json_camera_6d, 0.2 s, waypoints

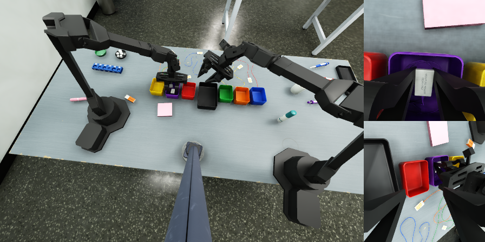R 97 -195 604, -57 22 79, -81 -33 -49, 45. L -50 -158 726, -2 55 84, -99 -10 4, 19. Camera 1503, 0 -38 -93
{"right": {"position": [0.097, -0.195, 0.604], "rotation": [-0.154, 0.915, -0.372, -0.805, -0.334, -0.490], "gripper": 0.045}, "left": {"position": [-0.050, -0.158, 0.726], "rotation": [-0.105, 0.833, -0.544, -0.994, -0.097, 0.043], "gripper": 0.019}}

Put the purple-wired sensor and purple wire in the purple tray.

{"right": {"position": [0.097, -0.195, 0.604], "rotation": [-0.154, 0.916, -0.371, -0.805, -0.334, -0.490], "gripper": 0.045}, "left": {"position": [-0.050, -0.156, 0.733], "rotation": [-0.105, 0.849, -0.518, -0.994, -0.097, 0.044], "gripper": 0.016}}
